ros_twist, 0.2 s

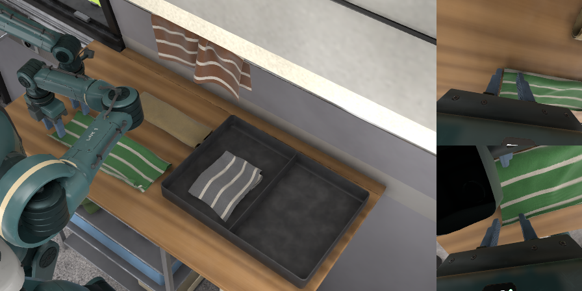R 337 132 35, 3 -5 -100, -1 -100 5, 41. L 439 136 33, -5 -4 -100, 0 -100 4, 31. Base. Camera -254 -878 1290, 50 38 -78, 60 -80 0

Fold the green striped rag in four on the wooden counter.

right_twist: {linear: {x: 0.010, y: 0.000, z: -0.036}, angular: {x: 0.00, y: 0.00, z: 0.00}}
right_gripper: {position: 0.041}
left_twist: {linear: {x: 0.004, y: 0.002, z: -0.036}, angular: {x: 0.00, y: 0.00, z: 0.00}}
left_gripper: {position: 0.031}
cmd_vel: {linear: {x: 0.000, y: 0.000}, angular: {z: 0.00}}
